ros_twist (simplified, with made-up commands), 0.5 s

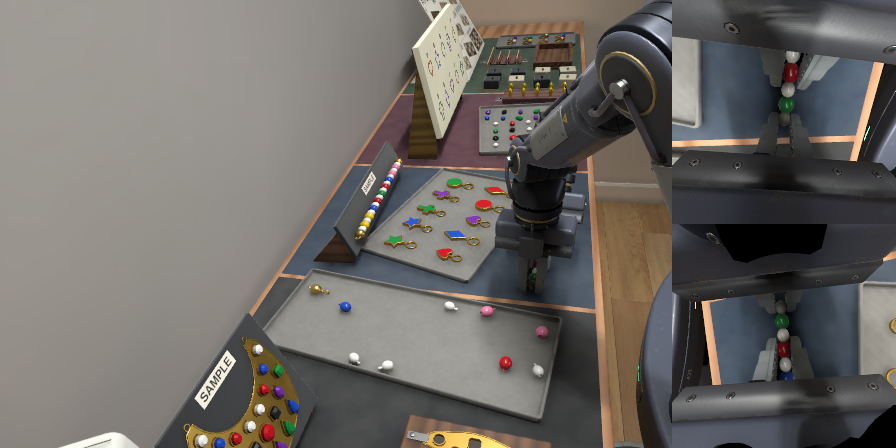R 350 -46 856, -2 55 -83, 100 4 0, 15. L 347 11 855, -1 3 -100, -100 -7 1, 12. Base. Camera 205 719 1440, 49 -69 -53, -85 -50 -14

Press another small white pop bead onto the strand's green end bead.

right_twist: {linear: {x: 0.000, y: 0.003, z: 0.000}, angular: {x: 0.00, y: 0.00, z: 0.00}}
right_gripper: {position: 0.000}
left_twist: {linear: {x: -0.001, y: -0.003, z: 0.000}, angular: {x: 0.00, y: 0.00, z: 0.00}}
left_gripper: {position: 0.000}
cmd_vel: {linear: {x: 0.000, y: 0.000}, angular: {z: 0.000}}
